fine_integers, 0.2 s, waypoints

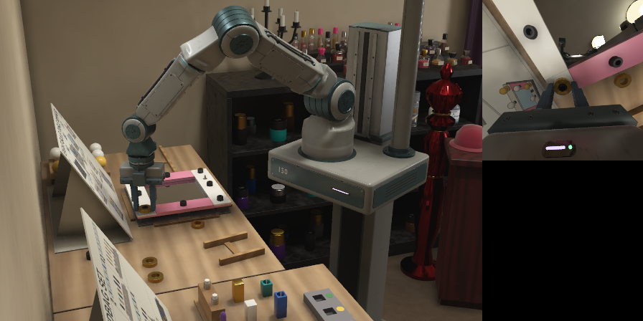R 518 -253 48, 0 1 -100, -66 76 1, 34. Base. Camera 1374 959 760, -66 -65 -37, -70 71 0
51815,-25287,4823,10985,-29432,-110,3450,0,0,0

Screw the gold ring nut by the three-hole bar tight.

51943,-25381,4921,-3509,-31172,43,2673,-17,-1,0
